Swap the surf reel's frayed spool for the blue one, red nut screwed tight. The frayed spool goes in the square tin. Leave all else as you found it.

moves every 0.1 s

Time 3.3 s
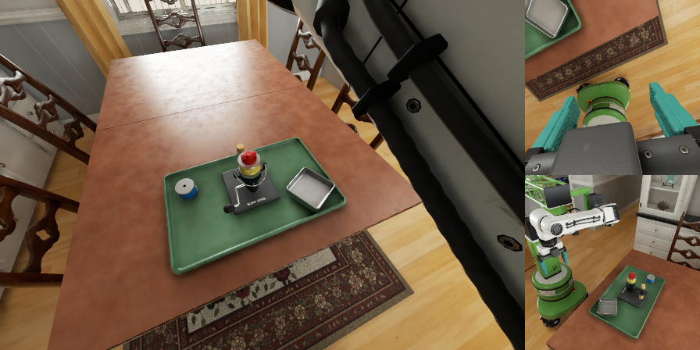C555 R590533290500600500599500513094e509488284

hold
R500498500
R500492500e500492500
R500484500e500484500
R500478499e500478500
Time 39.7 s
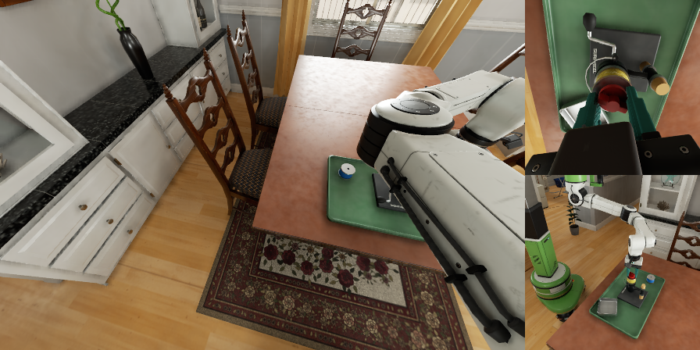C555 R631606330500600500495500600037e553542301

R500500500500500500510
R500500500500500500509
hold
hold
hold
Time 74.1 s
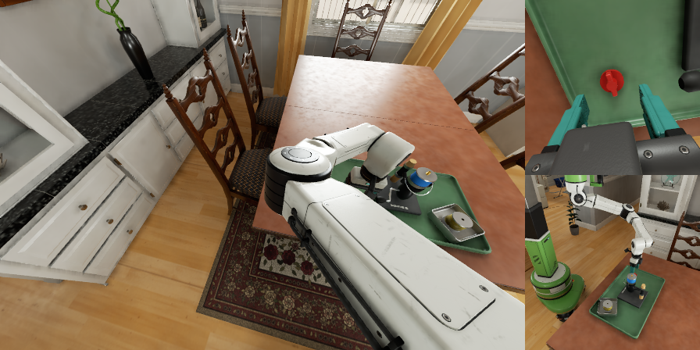C555 R583639328499600500597501474068e515555289

R501522503e508510500
R501520501e505508499
R500517500
R500510500
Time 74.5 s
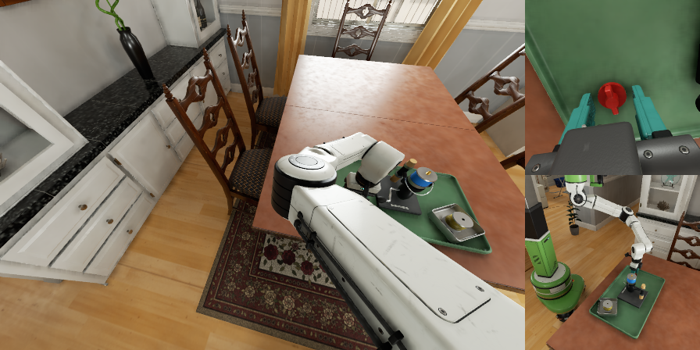C555 R584647328499600500597501474050e518559289

hold
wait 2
R500499500500500500477
hold
hold
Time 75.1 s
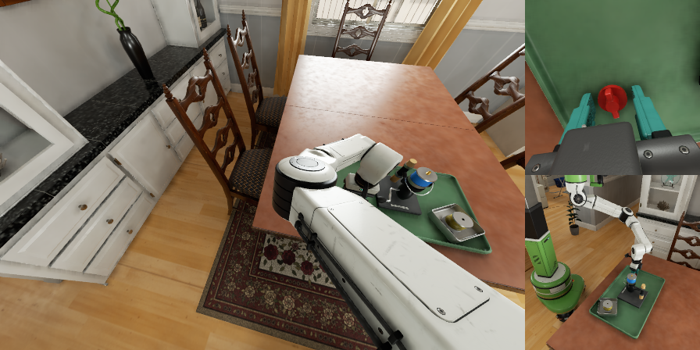C555 R584648329499600500597501474050e518560288

hold
hold
hold
R500492499500498500500
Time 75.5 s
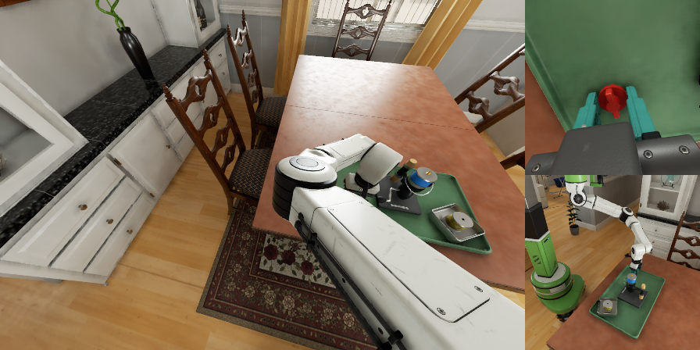C555 R584648329499600500597501474037e518560288

R500478499500493499500
R500462500500487499500
R499451501500483500500e489475505
R500446500499481500500e491471506
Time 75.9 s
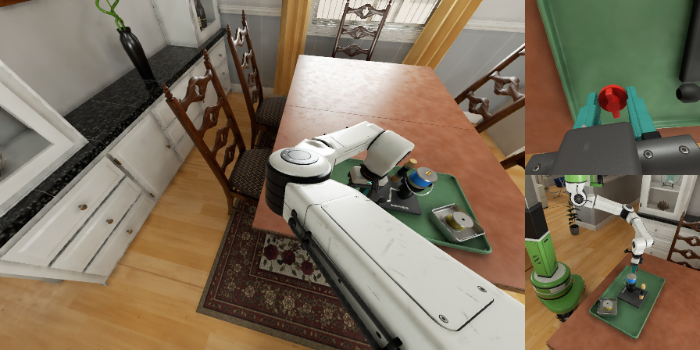C555 R583634329500600501600500491037e514553289

R501445500499481500500
R504448500499481500500
R507453500500481500500
R509459500500481500500e504480507
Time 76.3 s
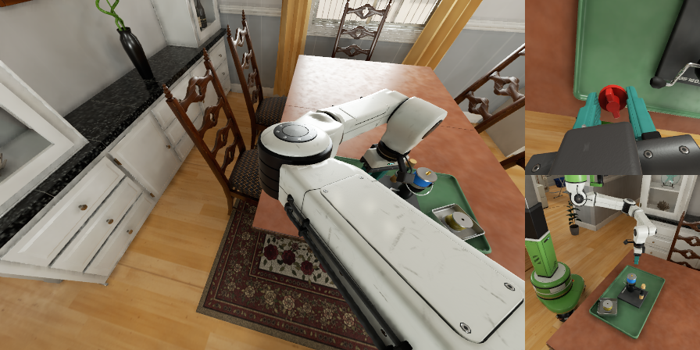C555 R585612329500600500598500519037e512544291

R512466500500480501500e508482508
R516472501500480500500e513486509
R520477501500481500500
R522483501500481500500
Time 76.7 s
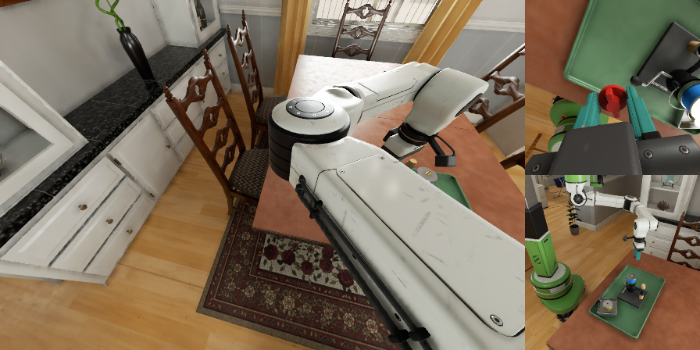C555 R591600329500600500589500546037e516537295

R526488501500481500500
R529494501500481500500
R531497501500481500500
R532499501500481500500e528500508
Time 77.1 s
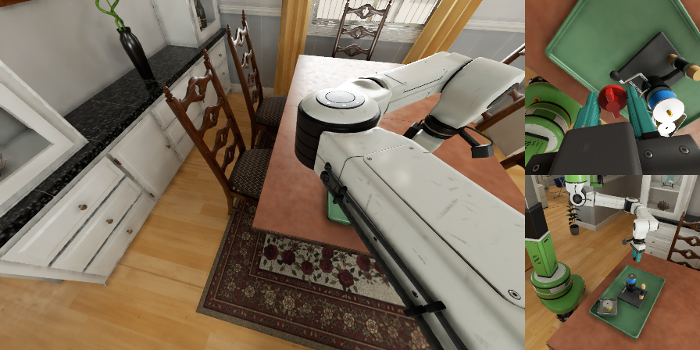C555 R603597329500600500573500569037e527537298

R532500501500481500500e528499507
R532500501500481500500e528499506
R532500501501480499500e528501505
R532500501501480500500e529500504
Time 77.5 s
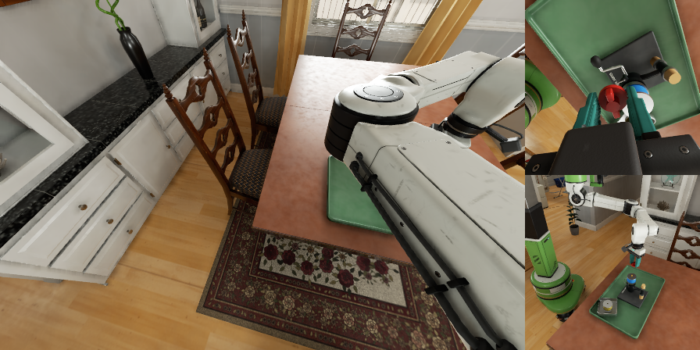C555 R616597330500600500550500587037e539537301

R532500501500481500500e530500503
R528501501500482500500
R521504500501484499500
R514507500501487500500
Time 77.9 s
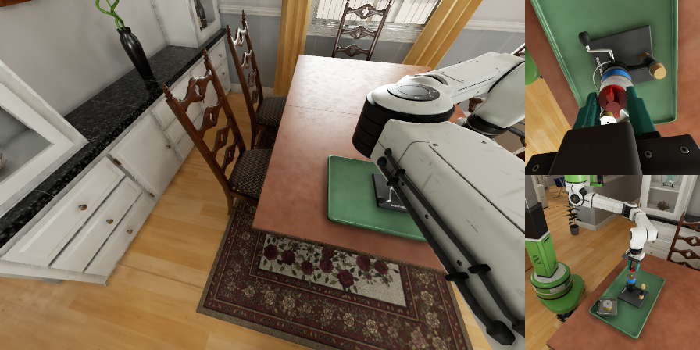C555 R628598330500600500526500597037e550538302

R509508500500489500500
R505508500500491500500
R502509500500492500500
R501507500500494500500
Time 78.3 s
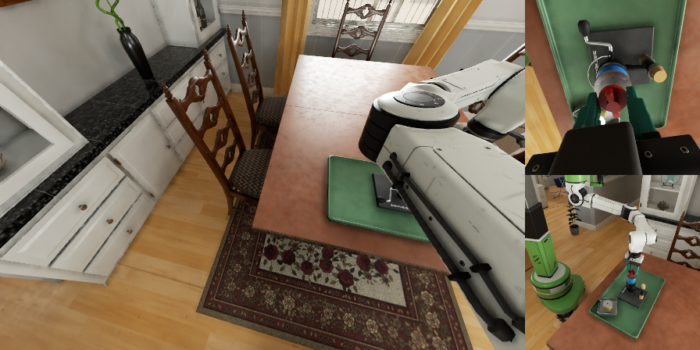C555 R631601330500600500512500599037e553540302

hold
hold
hold
R499502500
R499505499
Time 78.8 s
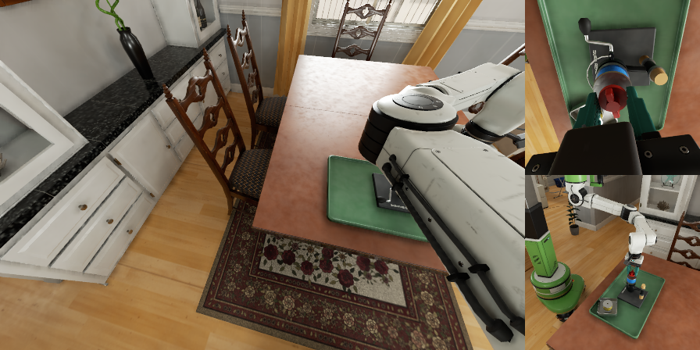C555 R631603330500600500509500600037e553541302

R499506499
R500505500
R500505500
R500505500
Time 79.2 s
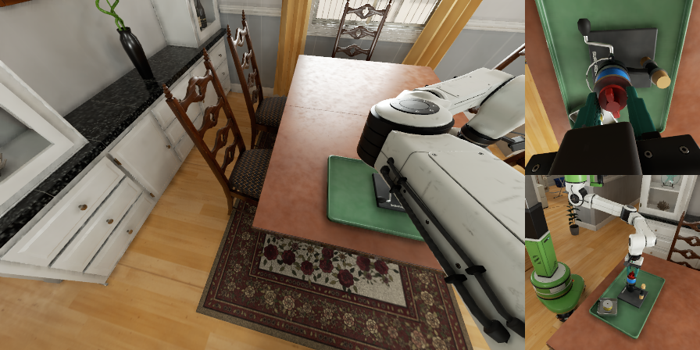C555 R631605330500600500509500600037e553542301

hold
hold
R500502500500522500500e500495501
R500502500500545500500
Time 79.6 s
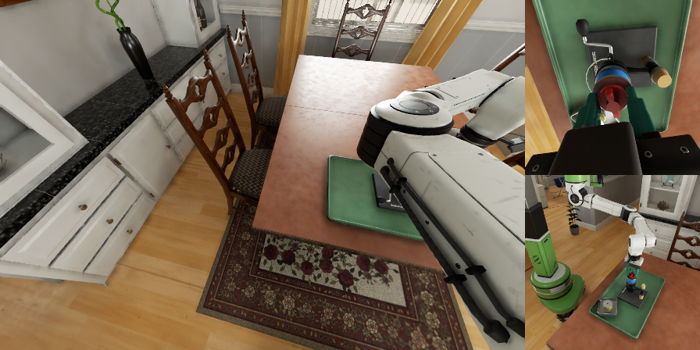C555 R631605330500600500520500598037e554542301

R499502500500556500500
R499502500500558500500e500496501
R499502499500558500500
R499502499500558500500
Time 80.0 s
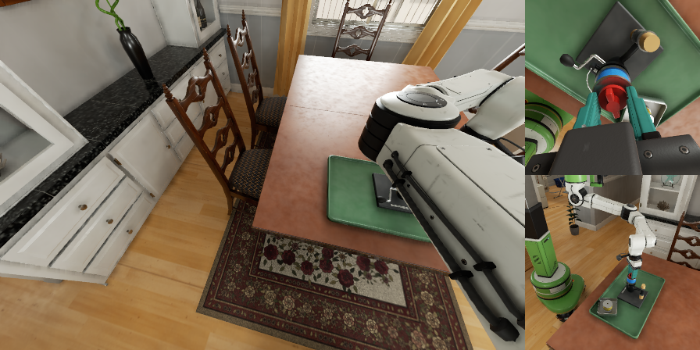C555 R631605330500600500585500552037e553540302

R499502499500558500500e498497500
R499502499500557500500
R499502499500557500500
R499502499500558500500e498499500
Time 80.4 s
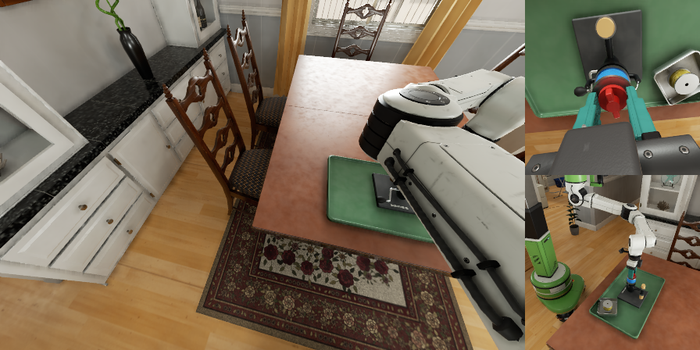C555 R631606330500600500599500483037e554539302

R499502499500558500500
R499502499500558500500e500496501
R499502499500558500500
R499502499500558500500
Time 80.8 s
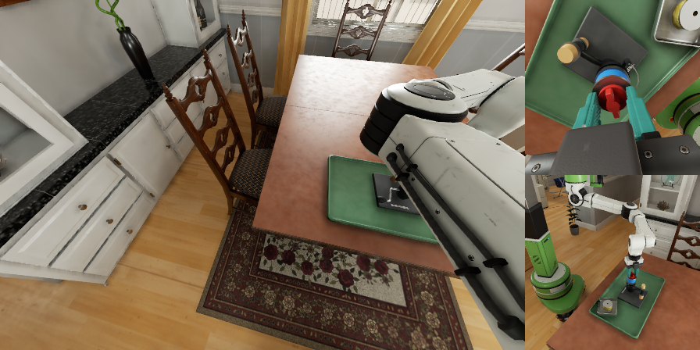C555 R631605330501600500545500411037e553537302

R498502499500557501500e500498500
R498502500500557501500
R498502500500558501500e500498500
R499502500500558501500
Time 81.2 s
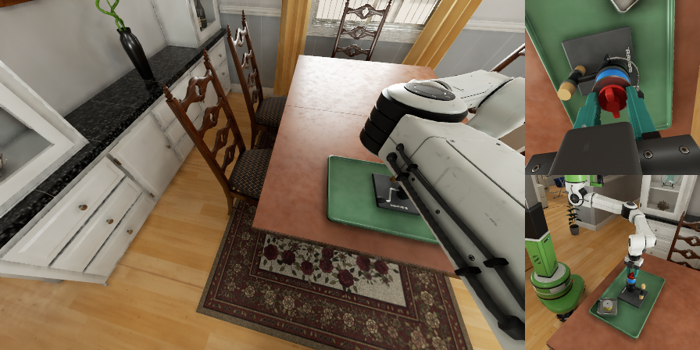C555 R631606330501600500465500406037e553537302

R499502500500557501500e500497500
R499502500500557500500
R498502500500558500500e498498500
R498502500500558500500
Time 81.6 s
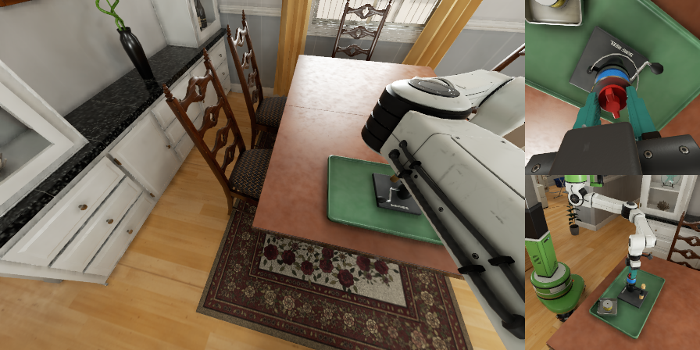C555 R631606330500600500412500453037e554536302

R499502500501558500500e499499500
R499502500501557500500
R499502500500557500500e499498500
R499502500500554500500
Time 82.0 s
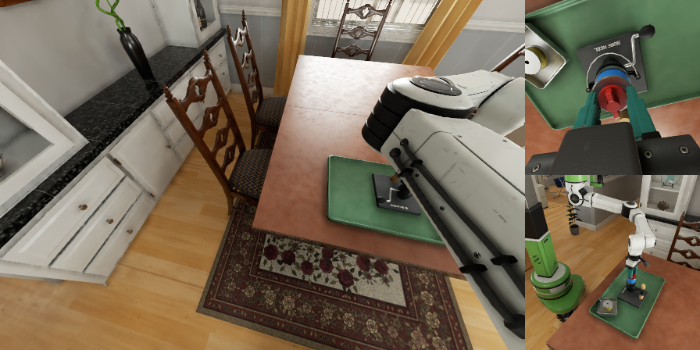C555 R631606330500600500409500542037e554535302

R499502500500535500500
R499502500500514500500
hold
hold
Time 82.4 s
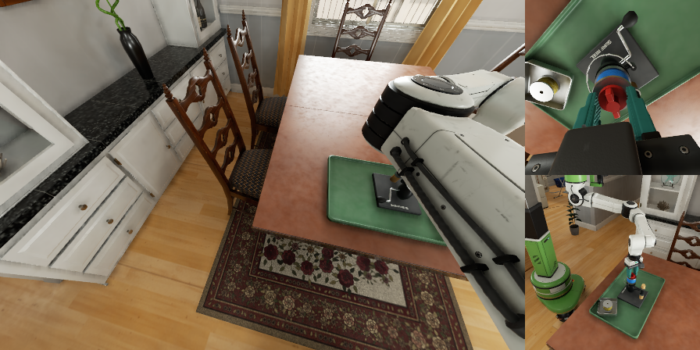C555 R631606330500600500427500568037e554535302

R500500500
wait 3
R500500500500500500510
R500500500500500500509
hold
hold
R500500500500499500500
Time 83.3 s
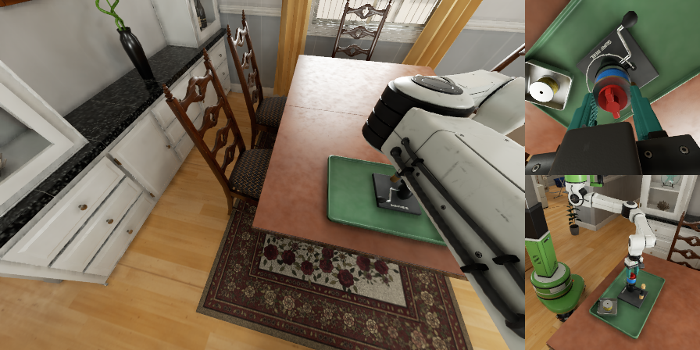C555 R631606330500600500427500568046e554535302

R500500500500489500500
R499501500500474500500
R499501500500460500500e500501500
R500500500500450500500
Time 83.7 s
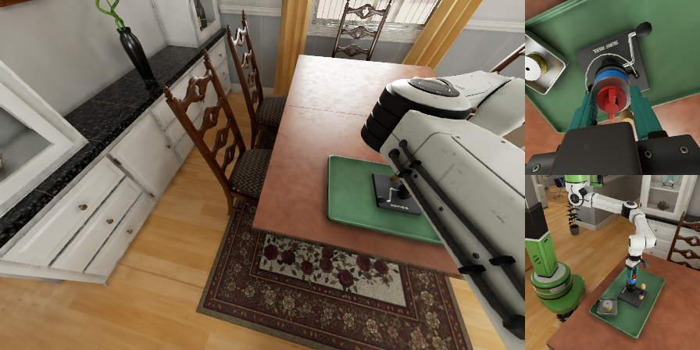C555 R630606330500600500405500531046e554536302

R501499500500445500500
R500500499500443500500e500502500
R500500500500443500500
R500499500500443500500e500500500
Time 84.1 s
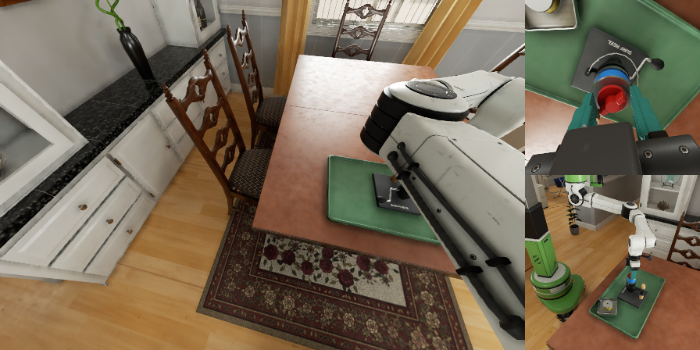C555 R631606330500600500412500452046e553537302

R500500500500443500500
R500499500500443500500e500501500
R500500499500443500500
R500499500500443500500e500501500
